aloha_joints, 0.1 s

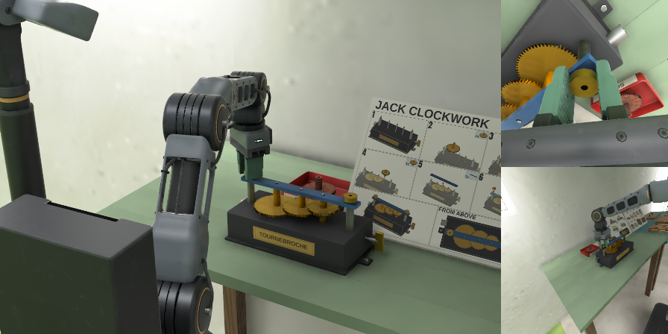R joints -15 27 78 0 75 -129, 551 129 148, 1 0 -100, 59 81 0, 26. Torso joints 378. Base. Camera -885 -710 893, 79 46 -41, 49 -87 -3
[-0.257, 0.463, 1.364, -0.003, 1.309, -2.257, 0.28, 0.378, 0.000, 0.000, 0.000]

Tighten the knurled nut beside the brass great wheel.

[-0.258, 0.462, 1.366, -0.004, 1.306, -1.777, 0.00, 0.378, 0.000, 0.000, 0.000]
